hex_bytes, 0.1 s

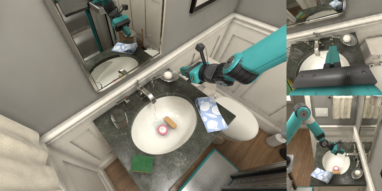R 169 462 452, -54 54 64, 77 1 64, 0. Camera 1567, -3 82 57, 100 4 0

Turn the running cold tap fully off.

77E819916800800800FFF
